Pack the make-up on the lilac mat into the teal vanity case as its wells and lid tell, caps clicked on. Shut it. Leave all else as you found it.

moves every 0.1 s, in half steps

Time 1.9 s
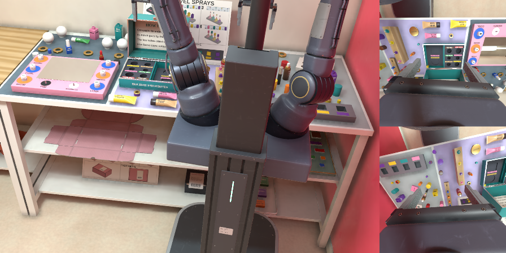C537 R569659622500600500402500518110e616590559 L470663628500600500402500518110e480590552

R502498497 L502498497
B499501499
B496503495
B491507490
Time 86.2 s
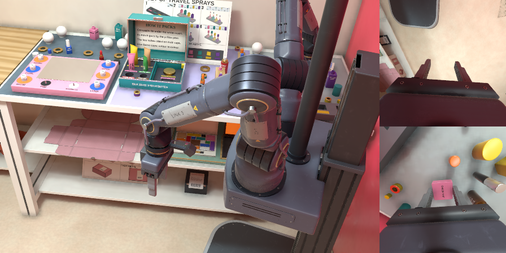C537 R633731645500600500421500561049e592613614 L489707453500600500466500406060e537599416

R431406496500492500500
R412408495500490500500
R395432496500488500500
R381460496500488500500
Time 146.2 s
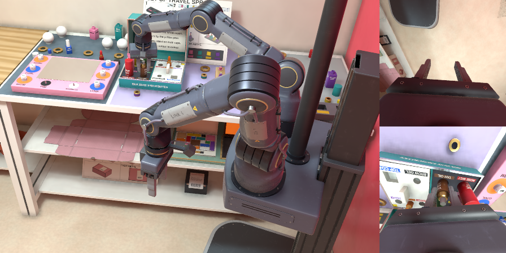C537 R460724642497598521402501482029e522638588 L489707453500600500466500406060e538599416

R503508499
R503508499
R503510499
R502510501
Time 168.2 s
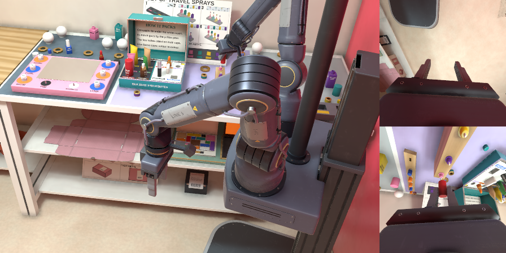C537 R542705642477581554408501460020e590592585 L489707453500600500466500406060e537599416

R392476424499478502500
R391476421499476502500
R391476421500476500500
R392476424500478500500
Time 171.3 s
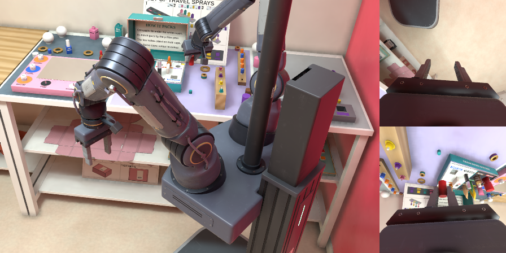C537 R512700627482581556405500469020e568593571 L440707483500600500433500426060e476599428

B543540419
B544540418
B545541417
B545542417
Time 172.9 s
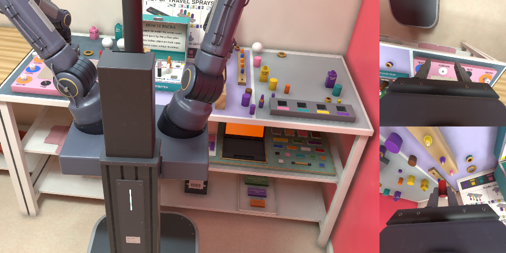C537 R548700637530581550414500552020e542593557 L391707597500600500400500502060e373599537

B515516470
B511512478
B507507487
hold
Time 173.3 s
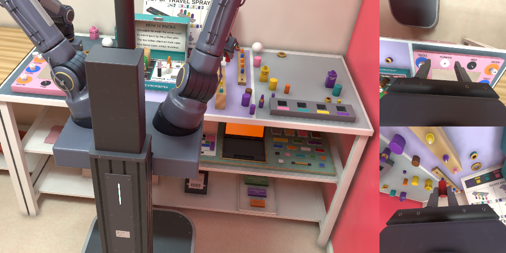C537 R550700637533581548418501557020e539593557 L392707606500600500400500508060e370599549

hold
hold
hold
hold
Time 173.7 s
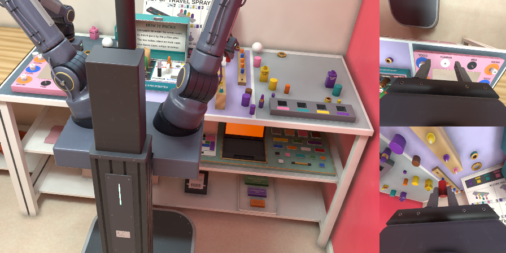C537 R550700637533581548417500556020e539593558 L392707605500600500400500508060e370599549

L503502517500500500493
L506504538500502500500
L512506565
L514508588500504500500
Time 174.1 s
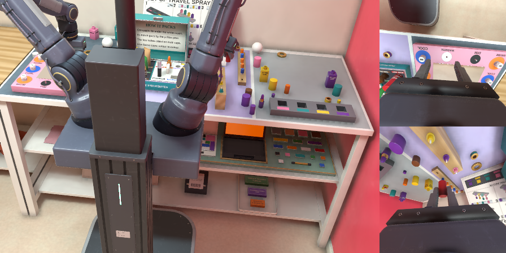C537 R550700637533581548417500556020e539593558 L394708616500600500400500509055e363605556

L519512610e459574602
L519514620500504500493e475576608
L521514621502504501500e496570605
L521512621503506499493e511566600
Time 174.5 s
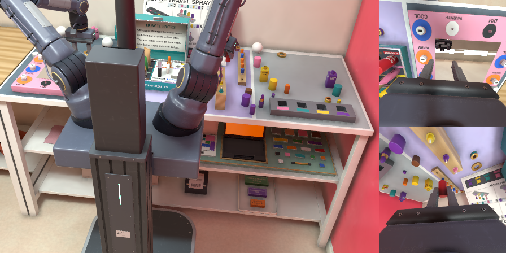C537 R550700637533581548417500556020e539593558 L398712642500600499401500512040e358621579

L521512621e523566596
L518514622502504501493e534566594
L519514625502506501500e547568593
L520512623e558564586
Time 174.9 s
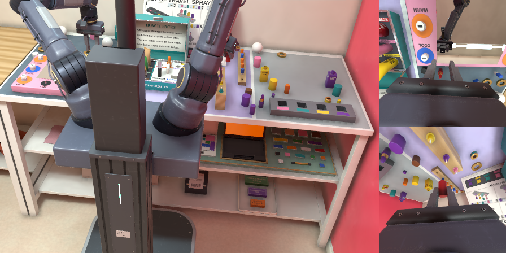C537 R550700637533581548417500556020e539593558 L402715668500600499401501516032e365635599

L519510613503504499500e565562579
L516510599e565556564
L509516566502502501500e551546546
L504522534
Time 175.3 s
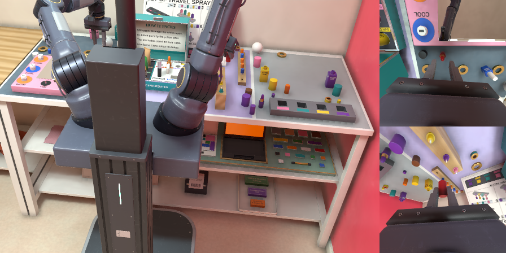C537 R550700637533581548417500556020e539593557 L406719686500600498402500517032e378647613

L500514512
hold
hold
hold
hold
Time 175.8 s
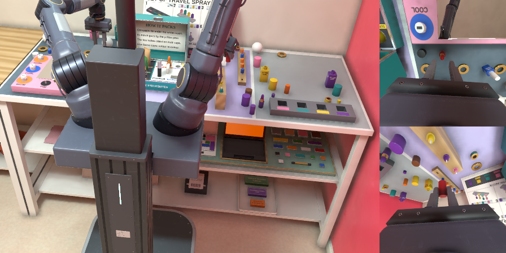C537 R550700637533581548417500556020e539593557 L405720687500600499402500517032e379649614

L501512496503502499500
L502528494
L502544494
L501548496
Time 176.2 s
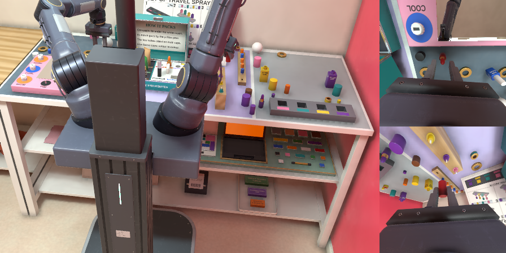C537 R550700637533581548417500556020e539593557 L406727686500600500402500518032e378651614

L499544497
L499538497
L501530498
L501522498
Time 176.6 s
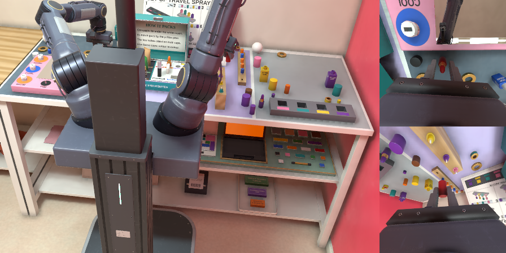C537 R550700637533581548417500556020e539593557 L406735686500600500402500518032e378655615

L501510498
hold
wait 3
L501498498500500500493
hold
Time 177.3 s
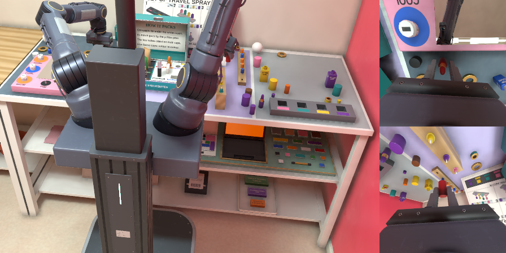C537 R550700637533581548417500556020e539593557 L406736686500600500402500518032e378656616

hold
L499498497500500500493
L498498499500500500493
L498498499500500500493
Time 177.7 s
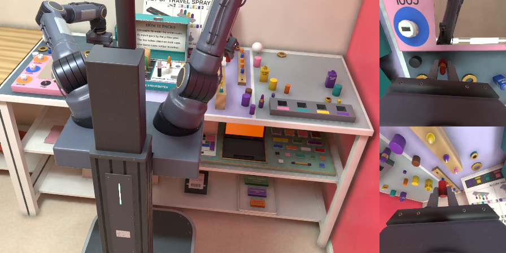C537 R550700637533581548417500556020e539593557 L405736686500600500402500518020e378656616

L501498498
L501498498500500500493
L502488497500500500504
L501472496
L506444487e490474489
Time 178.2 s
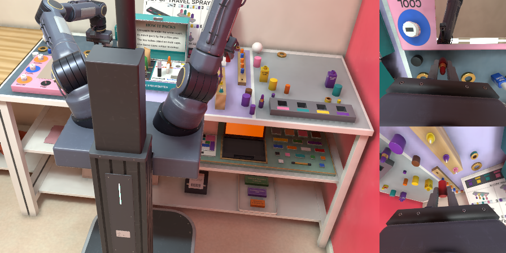C537 R550700637533581548417500556020e539593557 L406732686500600500402500518020e378654615

L511420472
L519402457
L525390447500498500500
L543394442e496428466
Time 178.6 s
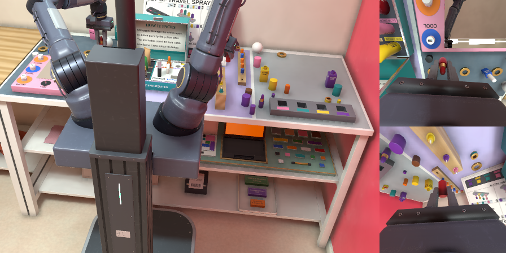C537 R550700637533581548417500556020e539593557 L410711677500600501402500517020e375641609

L568408440500498500500e508442477
L595436443498496499500e524458492
L615464449498496499500e542472509
L625486455498496499500e553486521
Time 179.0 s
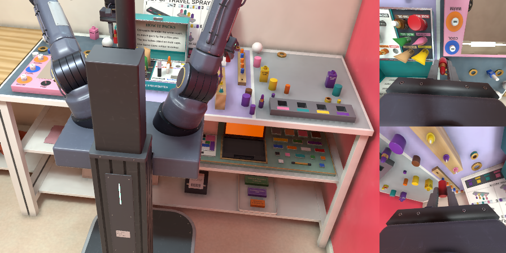C537 R550700637533581548417500557020e539593558 L431700666500600500401500515020e379630606

L628496457500494500500e562494526
L626498461500494500500e568498528
L627500459500496500500e575502528
L621514472500496500500e580514531
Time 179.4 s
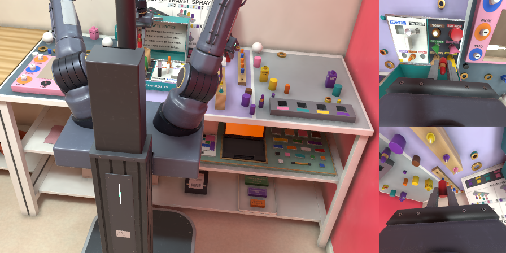C537 R550700637533581548417500556020e539593557 L458700657500600500401499511020e393629612

L611542494501496498500e584534536
L589566518501496498500e580550538
L561582535e570562536
L536576536e549558527
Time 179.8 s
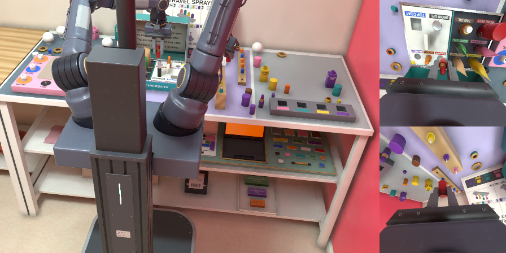C537 R550700637533581548417500556020e539593557 L476715662500600500400500509020e410639619

L516560523e527544518
L503534509
L499516502
L498502499
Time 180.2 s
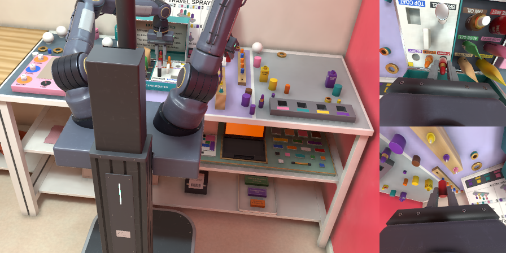C537 R550700637533581548417500556020e539593557 L477722664500600501400500509020e414645621

hold
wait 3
L498502499
L498508499498498499500
L498510499
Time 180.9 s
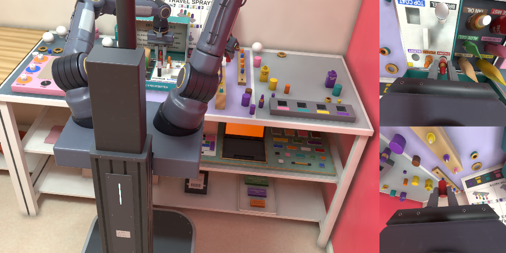C537 R550700637533581548417500556020e539593557 L477722664500600500400500509020e414645621

L498510499
L498508499
L497510498
L498510499
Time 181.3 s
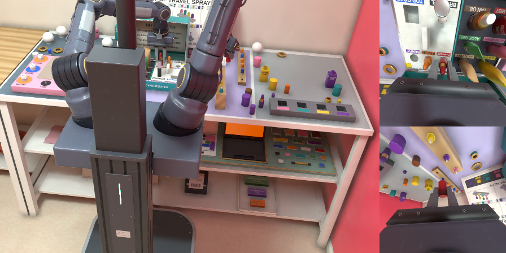C537 R550700637533581548417500556020e539593557 L477725664501600500400501508020e414646622

L499510497
L499510497
L499510497
hold
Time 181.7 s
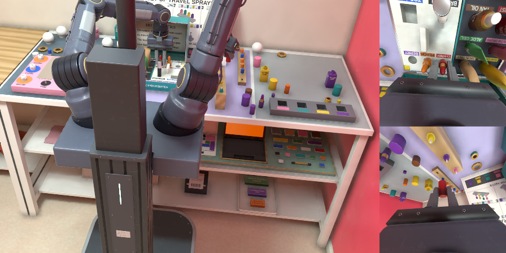C537 R550700637533581548417500556020e539593557 L477727664500600500400500508020e414648622

L498500499
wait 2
L498498499500500500510
L498498499500500500506
hold
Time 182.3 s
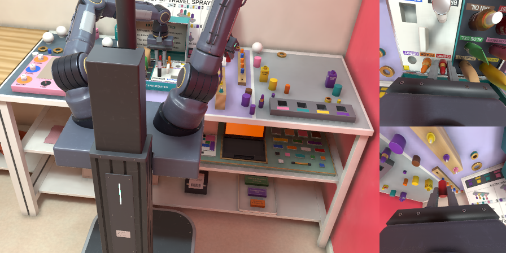C537 R550700637533581548417500556020e539593557 L477727664500600500400500508020e414648622

hold
hold
L499488497
L498470499501500503500
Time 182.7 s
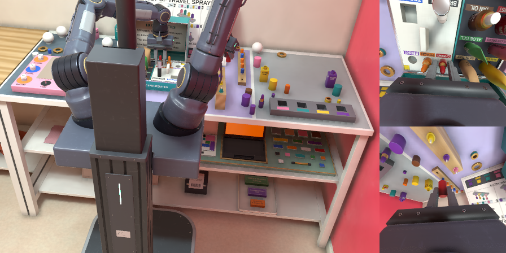C537 R550700637533581548417500556020e539593557 L477726664500600500400500508026e414647622

L498450496
L498438489e491476492
R486498503 L486434462e469460485
R467500510500496500500 L471436428e447440472
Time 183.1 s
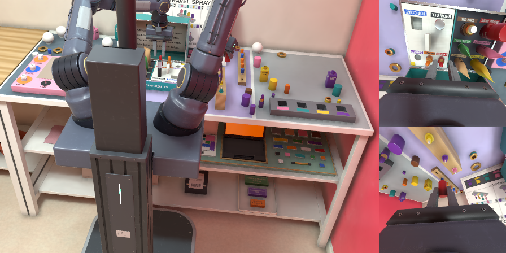C537 R549700638533581548417500556020e539593558 L475713659499600500400499508026e411640620

R438504522500494500500 L446448407e424434462
R409506533500492500500 L419468401e406440453
R386508542503488499500 L398484407498500499500e398448445
R374510546503486499500 L388494412e395452434
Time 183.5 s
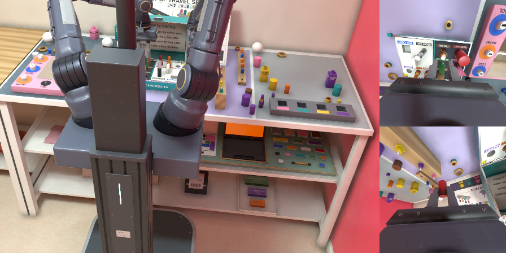C537 R529702645530581551413500550020e532595566 L458707640500600501400500508026e392627610

R371510547500488500500 L385498417e402456424
R371510547500488500500 L380500421e407458412
R371510547502486501500 L376500426e415458399
R371508547502486501500 L376498430e428456388
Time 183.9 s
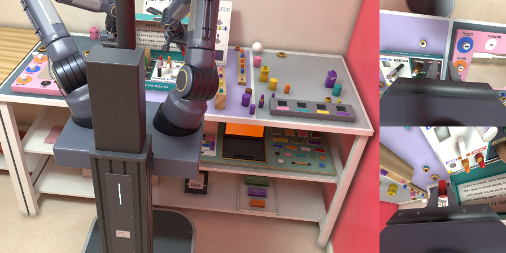C537 R500704656525581553409500542020e520600579 L432707624500600501400500508026e372617591

R377508546502488501500 L374498437e443456379
R386508542502488501500 L374498441e462454372
R411514533500490500500 L375500442e485454373
R447522518500494500500 L383498445e507454383
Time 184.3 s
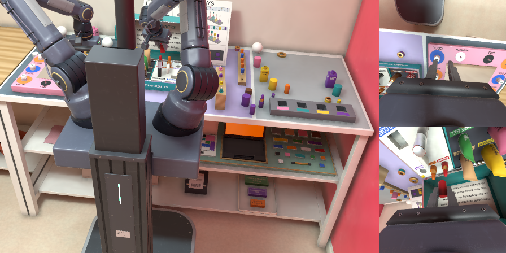C537 R479707664521581555406501535020e507607588 L405707612500600500400500508026e364607563

R480520508 L407498456e521462413
R496508502502498501500 L433498468e523472443
L464500481e516484472
L487498491e507494490
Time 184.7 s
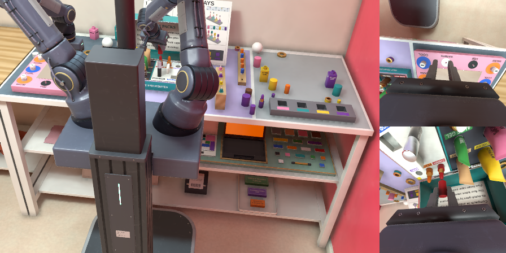C537 R477709665520581556406500534020e505609590 L392707606500600500400500508026e368600549

L498498496e498500499
hold
hold
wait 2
L504498498
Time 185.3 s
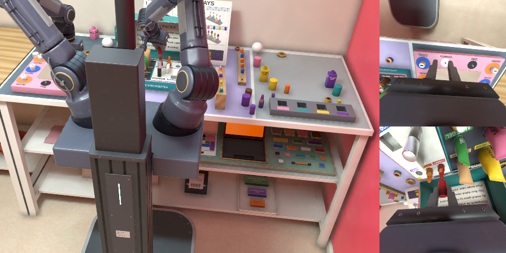C537 R477709665520581555406500534020e505609590 L392707606500600500400500508026e368600549

hold
hold
hold
R501502498
R501506498
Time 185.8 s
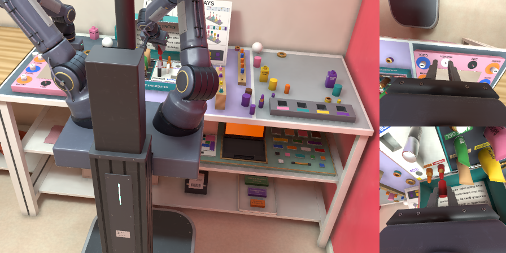C537 R477710665520581555406500534020e505609590 L393707606500600500400500508026e368600549

R504510498
R504510498
R503510499
R501510498
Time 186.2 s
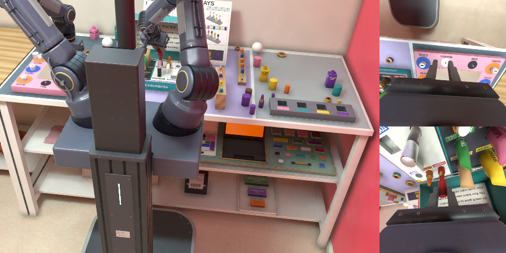C537 R477712665520581555406500534020e504610591 L393707606500600500400500508026e368600549

R501510498
R502510497
R502510497
R502510497
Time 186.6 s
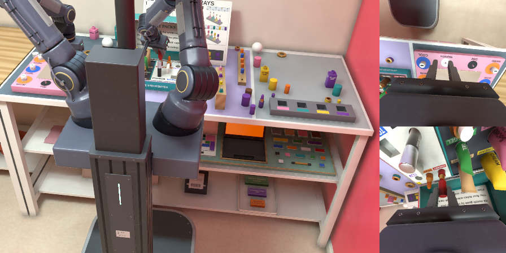C537 R477715665520581555406500534020e503611592 L393707606500600500400500508026e368600549

R501508498
R501508498
R501510498
R501510498
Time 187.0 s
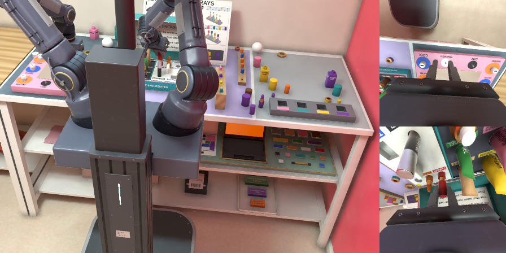C537 R477717665520581555406500534020e502612593 L393707606500600500400500508026e368600549

R501510498
R501510498
R501510498
R502510497
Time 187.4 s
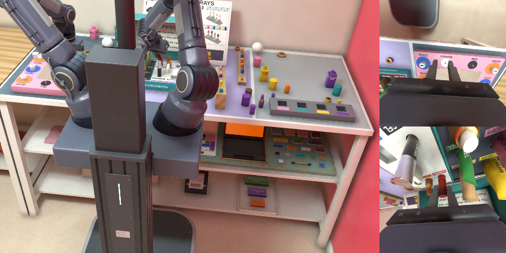C537 R477719665520581556406500534020e501613594 L393707606500600500400500508026e368600549

R504506498
R501498498
hold
hold
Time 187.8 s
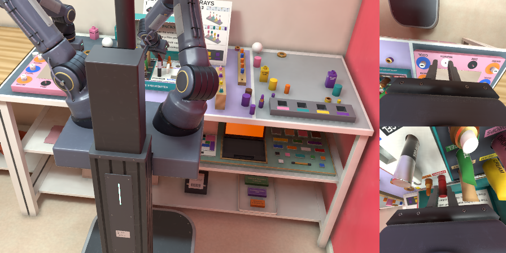C537 R477719665520581555406500534020e501614594 L393707606500600500400500508026e368600549

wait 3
R504500498
R504502498
R504504498
R502508497
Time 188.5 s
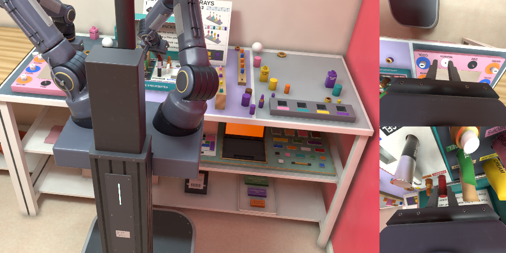C537 R477719665520581556406500534020e501614594 L393707606500600500400500508026e368600549

R502512497
R502516497
R504518498
R503520499
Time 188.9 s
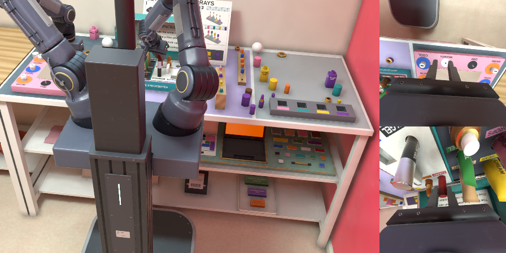C537 R477720665521580556406500534020e500614594 L393707606500600500400500508026e368600549

R504524498
R503500499500500500500
hold
R503500499497500501500
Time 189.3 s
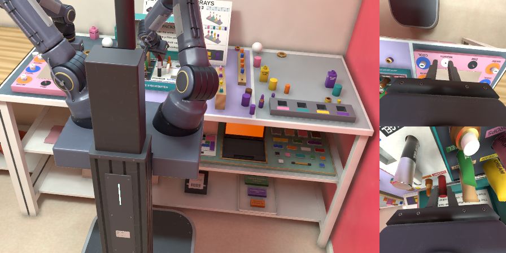C537 R477720665521580556406500534020e500614594 L393707606500600500400500508026e368600549

hold
hold
hold
R502500497500500500510 L502498497500500500511
R502500497499500502506
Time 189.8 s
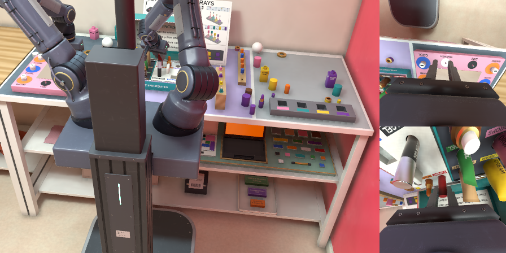C537 R477720665521580556406500534020e501614594 L393707606500600500400500508026e368600549

hold
hold
hold
hold
L501500498
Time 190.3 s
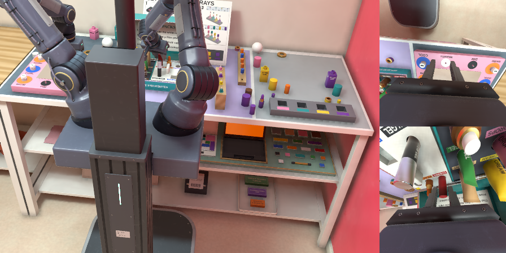C537 R477720665520581555406500534026e501614594 L393707606500600500400500508037e369600549

R501486498 L497500512503498499500
R501468498 L491502532504494501500
R508448491 L484504561507490500500
R520436480496498502500 L475506589510486499500
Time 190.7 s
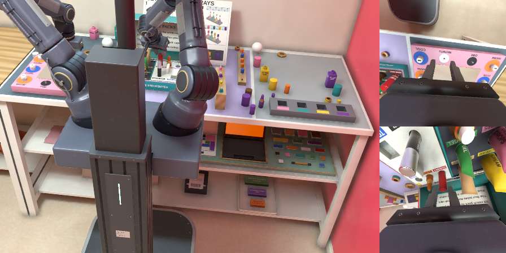C537 R478714664520581556406500534026e504611592 L390708613500600503400500504037e364604553

R548448452488496504500 L468506611514482500500e455554561
R579470423480492506500 L464508625516480501500e459558569
R598492402476490508500 L463508629518480502500e472558572
R600500396476488508500 L464508627518480502500e483554570
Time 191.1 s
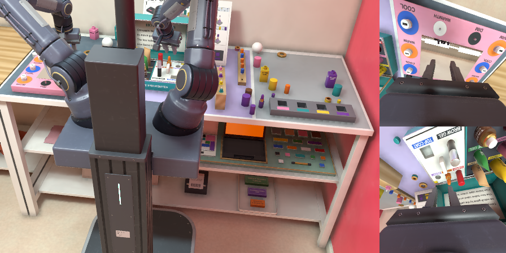C537 R492707650514588546404500529026e522601581 L383710639499599513400500490037e356616567

R602502392474488507500 L460508630517480504500e491556573
R605504392472488506500 L458508633517478504500e498556575
R605504392472490506500 L458508633518478505500e507556576
R604504389472490506500 L459506631518480505500e514556576
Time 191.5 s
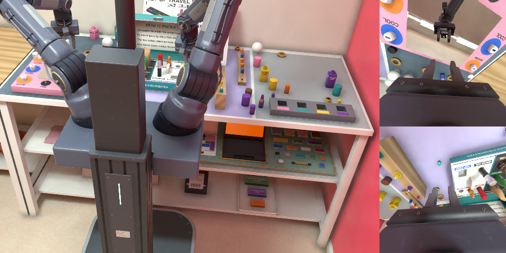C537 R513707628506595530402500521026e541596564 L374712667494597523403500475037e355628583

R604502389472488506500 L459506631517480507500e523560577
R605502392471488505500 L459506631517478507500e534564580
R599502397473488504500 L460506622517480507500e541564577
R596502401475490502500 L462504616517482507500e547564574
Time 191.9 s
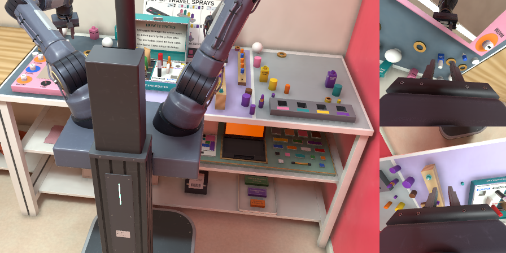C537 R535708606501599511401499512026e548594545 L366714694487594532408500461037e362641600

R571500425480492501500 L473506581511488505500
R543500452487496501500 L486510543507492504500
R526500472493498500500e508504488 L491512518
R520500480494498498500e515506491 L493510510
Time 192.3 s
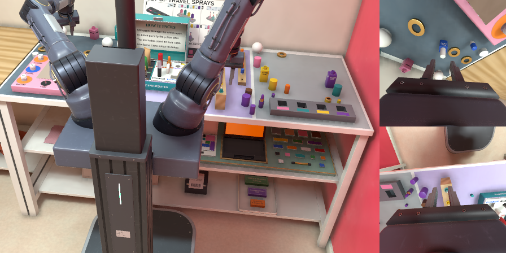C537 R545708595499600501400499509026e549593539 L362717706482592535411500455037e368649608

R513500487e512506496
L502500501
hold
hold
